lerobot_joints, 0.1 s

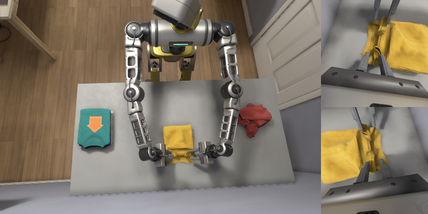R joints 77 6 -74 21 -73 72 -85, 640 -63 849, 8 57 -82, 100 0 10, 30. L joints 79 8 -83 24 -65 70 -84, 639 64 850, 8 -57 -82, -100 0 -10, 30. Torso joints 364. Base. Camera 638 -154 1902, -26 5 -96, 5 100 4
{"right_j1.pos": 77.5, "right_j2.pos": 6.1, "right_j3.pos": -74.4, "right_j4.pos": 21.2, "right_j5.pos": -73.4, "right_j6.pos": 71.9, "right_j7.pos": -85.1, "right_grip.pos": 27, "left_j1.pos": 79.0, "left_j2.pos": 7.8, "left_j3.pos": -83.0, "left_j4.pos": 23.7, "left_j5.pos": -65.1, "left_j6.pos": 69.9, "left_j7.pos": -84.2, "left_grip.pos": 27, "t1.pos": 364.0, "forward.pos": 0.0, "left.pos": 0.0, "turn_left.pos": 0.0}

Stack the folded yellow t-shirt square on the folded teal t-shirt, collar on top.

{"right_j1.pos": 78.2, "right_j2.pos": 3.0, "right_j3.pos": -73.7, "right_j4.pos": 14.8, "right_j5.pos": -73.3, "right_j6.pos": 70.2, "right_j7.pos": -90.2, "right_grip.pos": 27, "left_j1.pos": 79.1, "left_j2.pos": 6.2, "left_j3.pos": -82.6, "left_j4.pos": 20.5, "left_j5.pos": -65.4, "left_j6.pos": 67.8, "left_j7.pos": -87.7, "left_grip.pos": 27, "t1.pos": 364.0, "forward.pos": 0.0, "left.pos": 0.1, "turn_left.pos": 0.0}
